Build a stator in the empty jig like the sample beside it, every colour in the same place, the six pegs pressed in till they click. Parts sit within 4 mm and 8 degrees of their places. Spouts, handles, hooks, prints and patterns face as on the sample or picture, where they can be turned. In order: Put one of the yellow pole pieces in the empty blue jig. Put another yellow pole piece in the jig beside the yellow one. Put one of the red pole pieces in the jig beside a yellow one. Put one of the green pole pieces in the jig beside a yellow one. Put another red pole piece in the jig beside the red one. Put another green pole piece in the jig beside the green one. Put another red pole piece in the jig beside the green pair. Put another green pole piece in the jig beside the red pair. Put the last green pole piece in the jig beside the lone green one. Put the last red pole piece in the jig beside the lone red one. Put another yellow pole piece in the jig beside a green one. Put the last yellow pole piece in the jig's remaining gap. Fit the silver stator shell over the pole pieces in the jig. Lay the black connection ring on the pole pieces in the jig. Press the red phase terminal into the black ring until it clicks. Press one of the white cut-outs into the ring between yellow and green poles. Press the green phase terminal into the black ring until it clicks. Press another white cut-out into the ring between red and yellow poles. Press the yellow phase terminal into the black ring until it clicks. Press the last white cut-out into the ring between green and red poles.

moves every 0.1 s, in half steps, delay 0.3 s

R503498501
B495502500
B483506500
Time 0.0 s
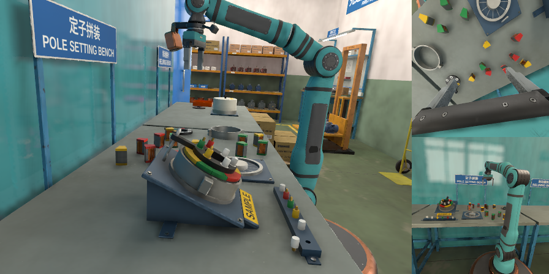C513 R487499520500600500463500407110

B467511501
B455515501
B452516501
B459514500
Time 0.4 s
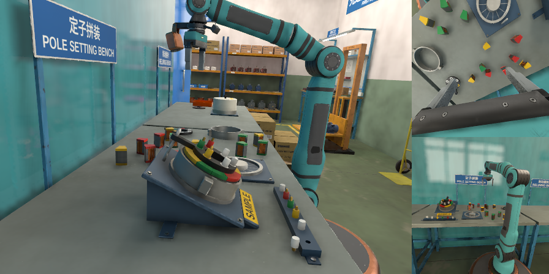C513 R492499516500600500463500407110

B473509500
hold
hold
hold
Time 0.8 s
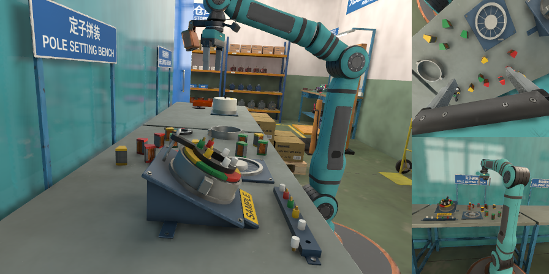C513 R507499504500600501463501407110

hold
hold
R500516500500498500460
R493540503500496500460
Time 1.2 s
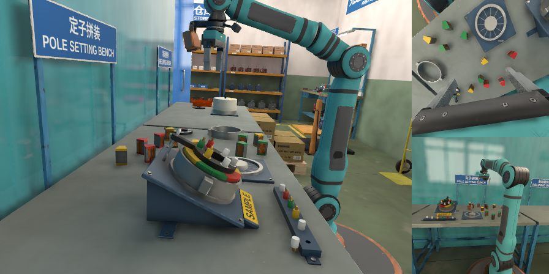C513 R506499505500600500463500407110

R486572503500486500460
R482596503500478500468
R478614504500470500500
R476624503500466500500
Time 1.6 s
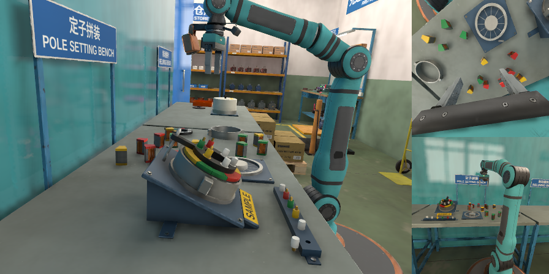C513 R505504505500600500465500406073

R476628504499464502500
R476628503498464502500
R476628504498464502500
R476626504500464502500
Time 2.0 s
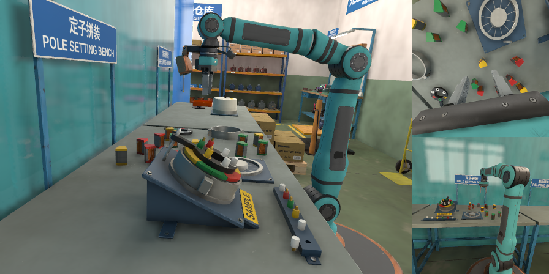C513 R500527505501600500485500401052

R478618505500468502500
R482604504500472502500
R488578503500478500500
R492552501500484500500
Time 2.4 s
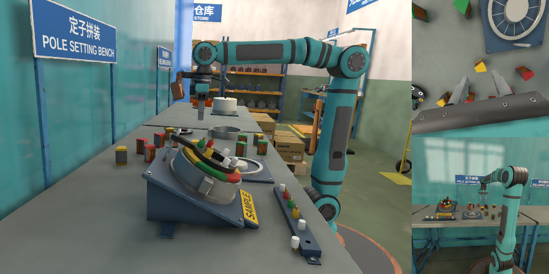C513 R496549506500600500507500400052

R498526502
hold
R502500500
hold
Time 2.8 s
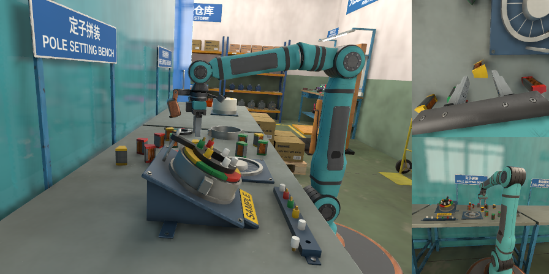C513 R494561506500600500517500402052

hold
hold
hold
R504494503
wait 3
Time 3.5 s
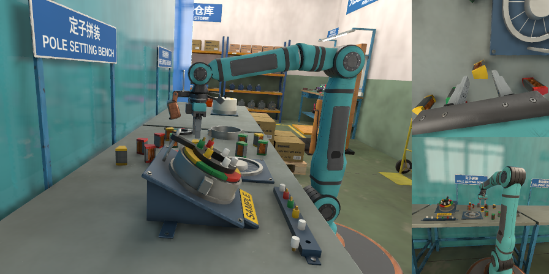C513 R494561506500600500518500402052

hold
R502510500
R500524500
R500536500
R500540500
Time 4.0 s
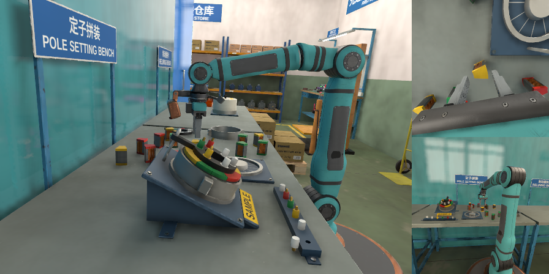C513 R494561506500600500518500402052

R500532500
R502522500
R502512500
hold
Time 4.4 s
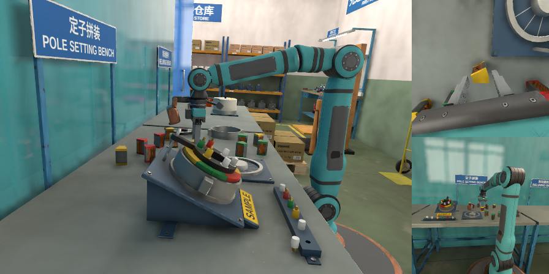C513 R493568506500600500518500402052

hold
hold
R502496500500500500474
hold
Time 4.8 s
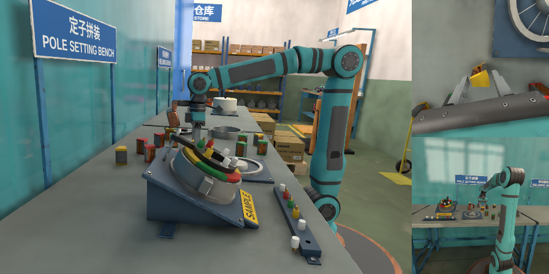C513 R493570506500600500518500402052

hold
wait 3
R504482499
R509466496500496500500
R523452488500486500500
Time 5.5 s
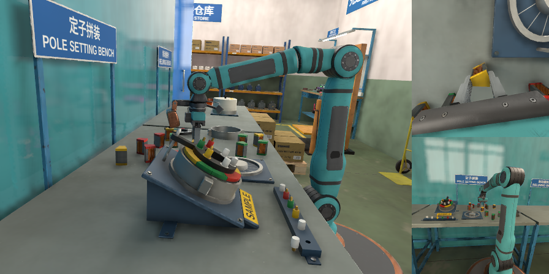C513 R493570506500600500518500402037

R534450480500472500500
R544454474500462500500
R549460471500456502500
R552466471500454500500
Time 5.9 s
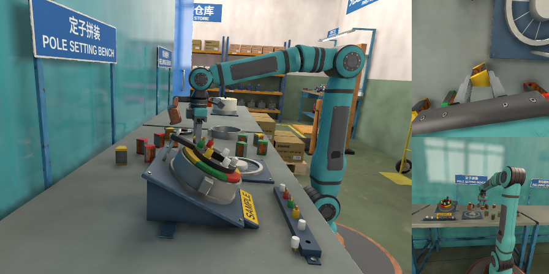C513 R496564504500600500525500403037

R551470469500454500500
R552474467498454499500
R553478468498454499500
R554478467498452499500
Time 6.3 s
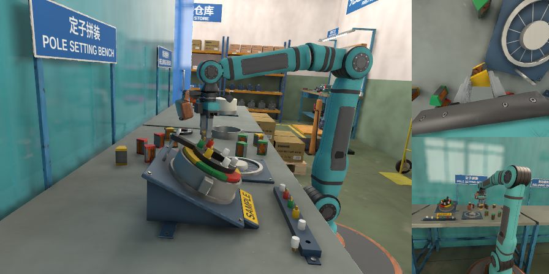C513 R505558499500600501550501414037

R553480468500452500500
R552480467499452501500
R553482466500454500500
R555482466500454500500
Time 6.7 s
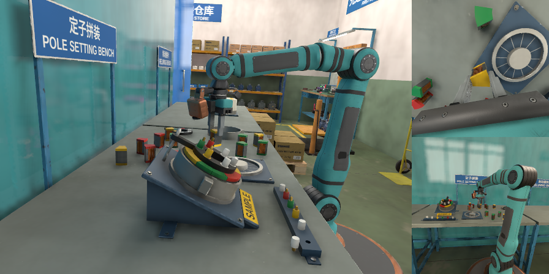C513 R513555493500600500573500432037

R555482467500454500500
R555482467498454501500
R555482466497454499500
R553484467499452498500
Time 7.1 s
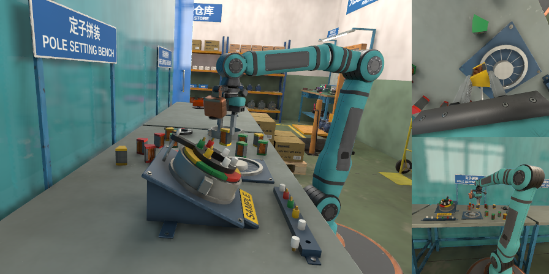C513 R521553488500600501588500452037

R554484467499452498500
R554484468500452500500
R555486466500454500500
R553488467500456500500
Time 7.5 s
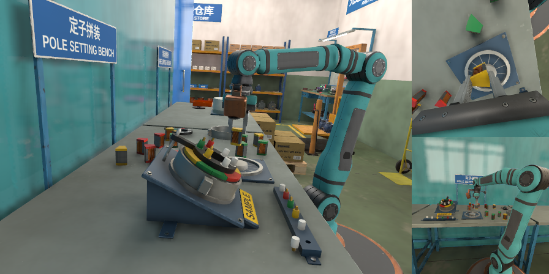C513 R532550481500600500599500483037

R549490471500460500500
R537496477498468500500
R526498485498476500500
R513500492
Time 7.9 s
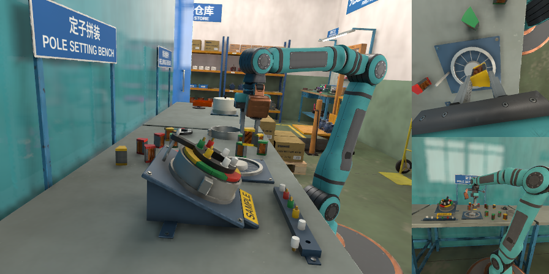C513 R540549476500600500600500507037

hold
hold
hold
R502512498
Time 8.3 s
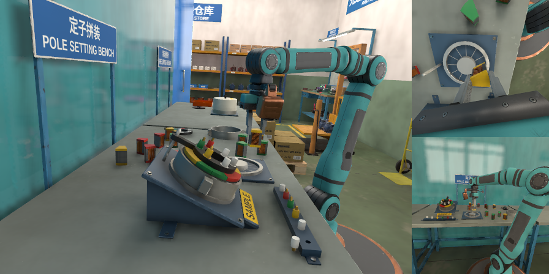C513 R544549473500600499598500521037

R502530498
R502550498
R502558500
R502554500500498500500
R502544500
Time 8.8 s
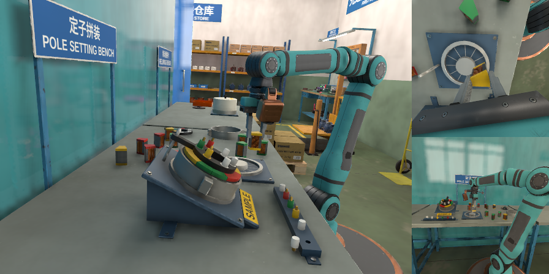C513 R544554473500600500598500521037

R502534498
R502526498
R504522501
R504518501
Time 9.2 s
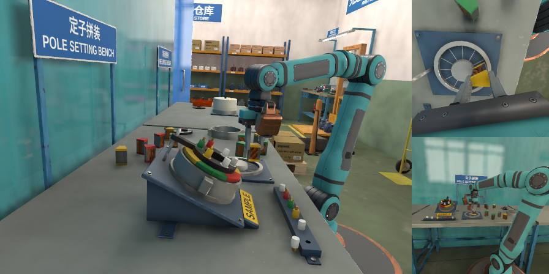C513 R544563473500600500598500521037

R502512500
R502504500
R502498500
hold
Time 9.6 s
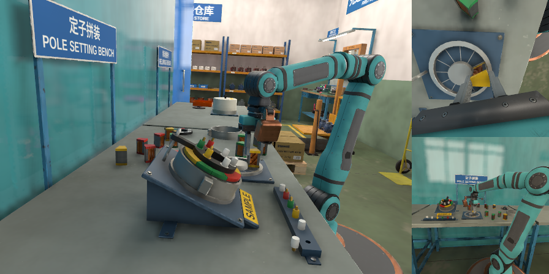C513 R544567473500600500598500521037

hold
R502500500500500500514
hold
hold
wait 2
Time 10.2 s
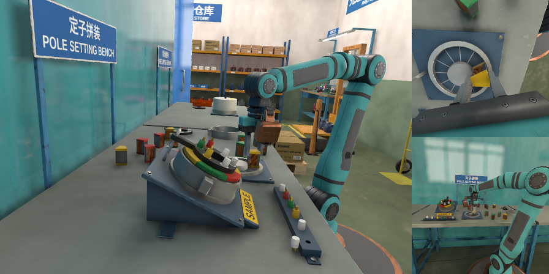C513 R544567473500600500598500521044

hold
R502478498
R500462502
R489452514
R470458532
R444468557
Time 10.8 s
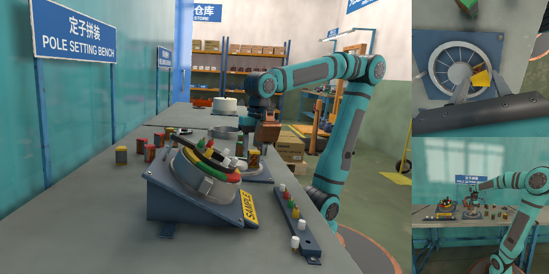C513 R544565473500600500598500521051

R421478579502498500500
R408486592
R405492598502496500500
R404494599502496502500
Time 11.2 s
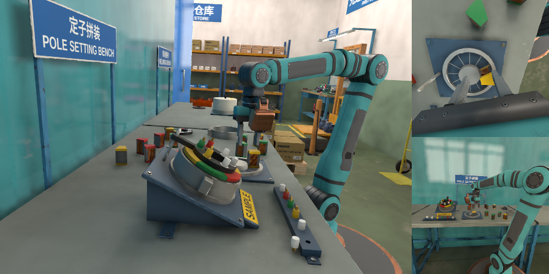C513 R536559482500600499598500522051

R403496599501496502500
R404498600501496502500
R403500600502496500500
R403500599502496500500
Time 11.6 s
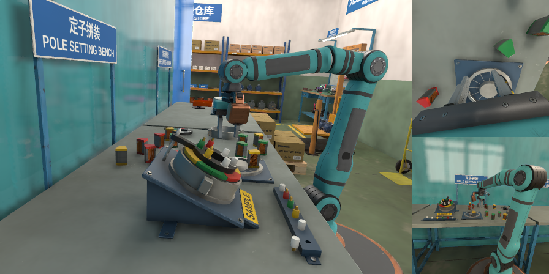C513 R519558498500600499597500524051

R404500599502496501500
R403500600501496502500
R404502600501496502500
R404502600502496501500
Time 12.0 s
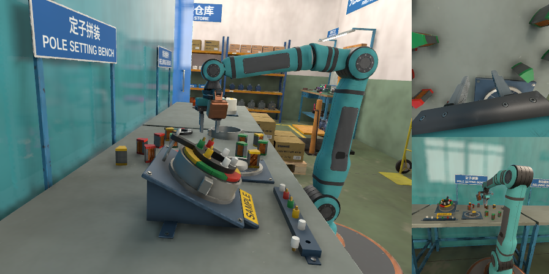C513 R504558514501600499597500526051

R403504599502496501500
R402504599502496501500
R404506598502496501500
R407506597502496501500
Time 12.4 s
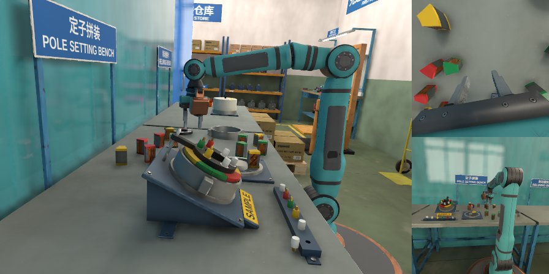C513 R487558531500600499596500528051

R413508590
R431510572501498503500
R452510552501498503500
R477506526
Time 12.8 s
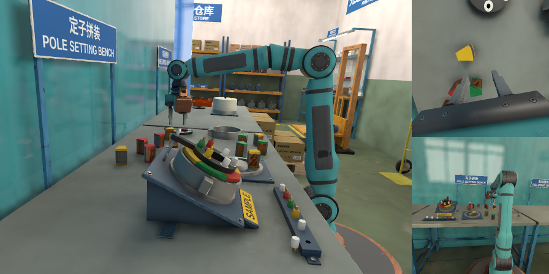C513 R468560550501600500595500531051

hold
hold
R502498501
hold
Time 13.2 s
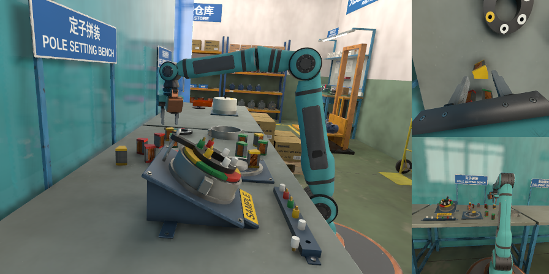C513 R461561557500600500595500532051

R502500501
R503510499
R503524497
R503534497
R503538497
R503530499
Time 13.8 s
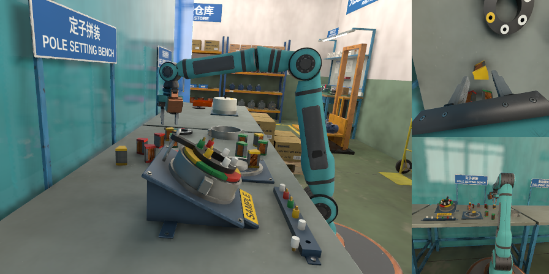C513 R461562557500600500595500532051

R503522499
R502510501500500500500
hold
hold
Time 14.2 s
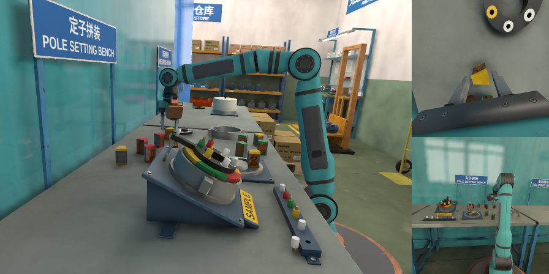C513 R461569556500600500595500532051

hold
R502496501500500500475
hold
hold
R503498499
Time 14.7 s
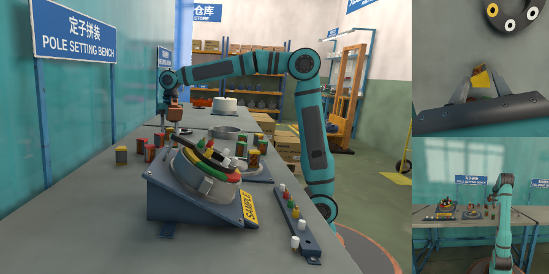C513 R461570556500600500595500532051

hold
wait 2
R504476499
R508454494
R527426475500496500500
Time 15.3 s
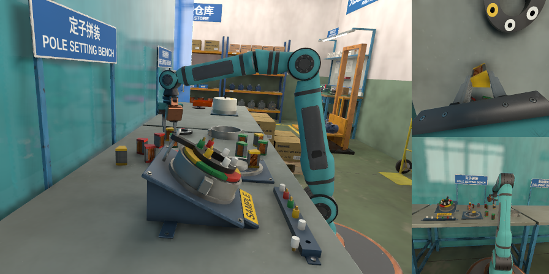C513 R461570556500600500595500532037

R549412455500492500500
R571418433500488500500
R586432418500488500500
R596452410500486500500
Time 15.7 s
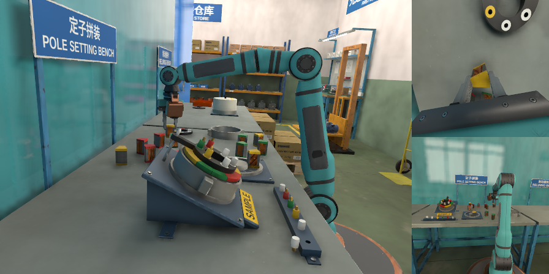C513 R464562554500600500594500533037

R600462407500486500500
R602472404498484499500
R603480404498484499500
R602486403498484499500
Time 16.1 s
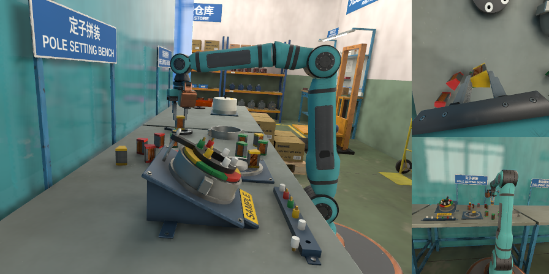C513 R478552540500600501592500540037

R604488403500486500500
R603490401500486500500
R604492403498486499500
R604494404498484499500
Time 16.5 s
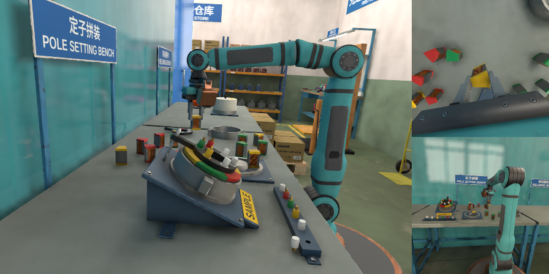C513 R496549523500600500587500549037

R604494402498484499500
R604496401498484499500
R603496401498484499500
R601498406498486499500
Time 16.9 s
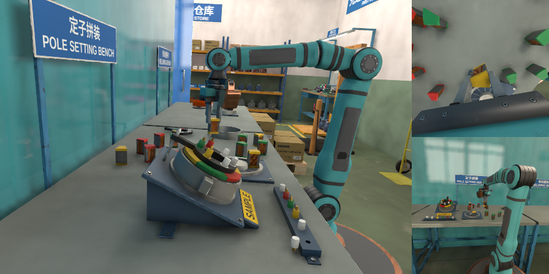C513 R514548506500600501583500556037

R596500412498486499500
R575504429498490499500
R552506450498492499500
R526504473
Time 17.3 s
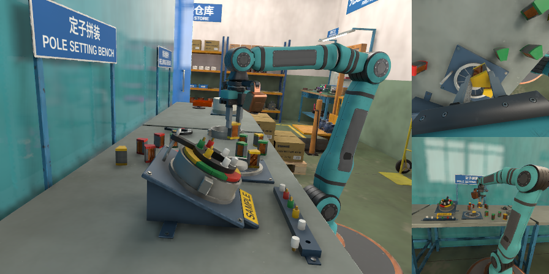C513 R531548489500600501577500563037

R513500488
hold
hold
hold
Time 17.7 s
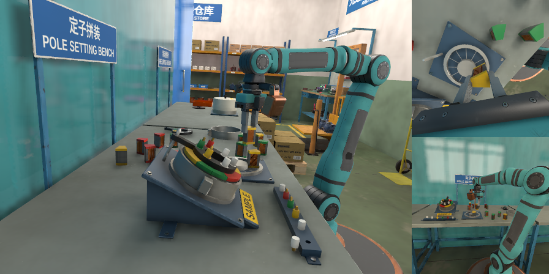C513 R540549481500600500574499567037

hold
hold
R501498499
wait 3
R501512499
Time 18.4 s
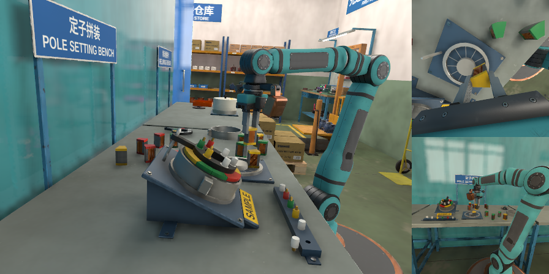C513 R540550481501600500574500567037

R503528497
R503550497
R504558496500500503500
R506556497
R504544498
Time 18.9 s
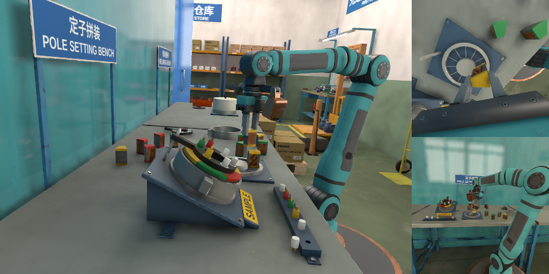C513 R540553480501600500574499567037

R503532500
R503526500
R504522498
R504518498
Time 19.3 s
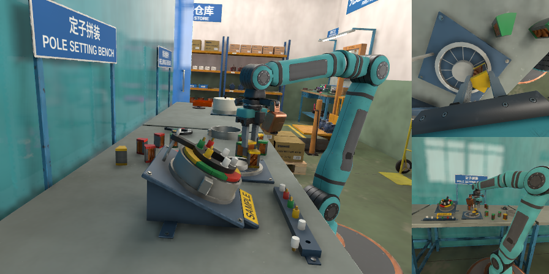C513 R540563480499600500574500567037

R504510498
hold
hold
R503500500500500500514
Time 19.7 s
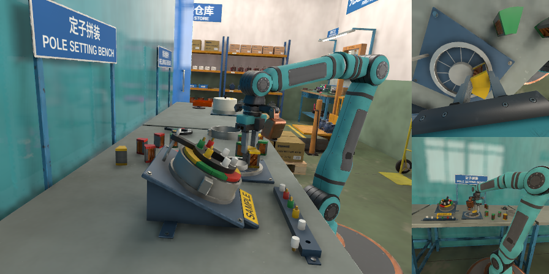C513 R541567480499600500574500567037

hold
hold
hold
hold
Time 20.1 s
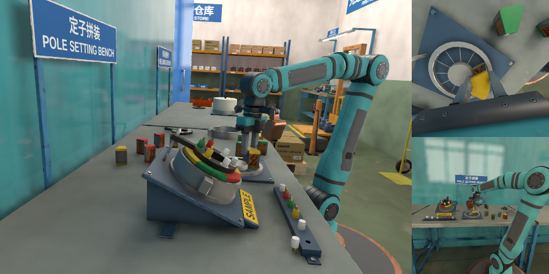C513 R541568480500600500574500567051

hold
R500480500
R499462501
R483452504500502500500
R462456509500504500500
R427468515500514500500
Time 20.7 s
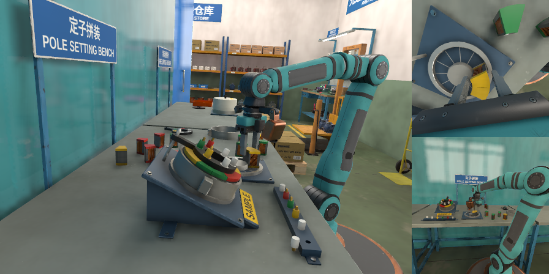C513 R541567480500600500574500567051

R398478522500522500500
R376488526500530500500
R368492529500534500500
R369494529500538500500
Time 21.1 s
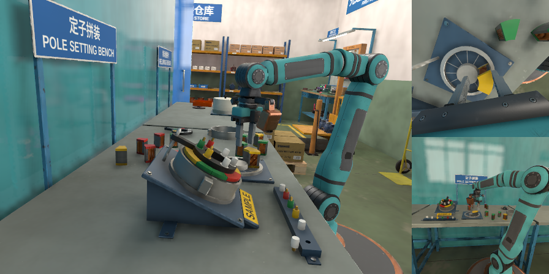C513 R535560481500600500576500565051

R369496531502538501500
R369498530502538501500
R368500530501538503500
R369500529499538502500
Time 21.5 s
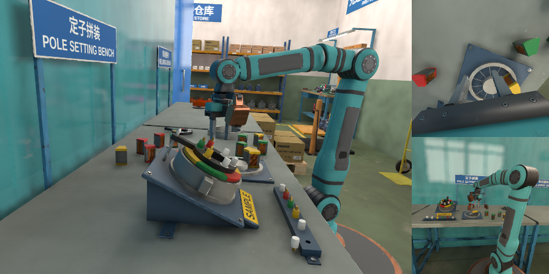C513 R512558486501600499587500549051

R369500529499538502500
R369500530500536500500
R368502531502536500500
R370504530502536500500
